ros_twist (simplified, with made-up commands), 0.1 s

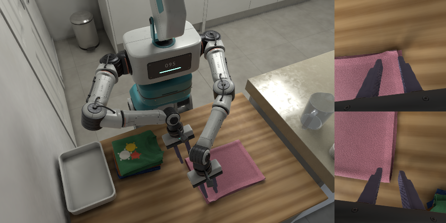R 440 -32 864, 29 17 -94, 2 -98 -17, 37. L 623 5 858, 21 18 -96, 7 -98 -17, 36. Base. Camera 986 -294 1952, -60 20 -78, 33 94 -2

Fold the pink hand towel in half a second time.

right_twist: {linear: {x: 0.008, y: 0.056, z: 0.000}, angular: {x: 0.00, y: 0.00, z: 0.20}}
right_gripper: {position: 0.037}
left_twist: {linear: {x: -0.001, y: 0.018, z: 0.000}, angular: {x: 0.00, y: 0.00, z: 0.00}}
left_gripper: {position: 0.036}
cmd_vel: {linear: {x: 0.000, y: 0.000}, angular: {z: -0.13}}
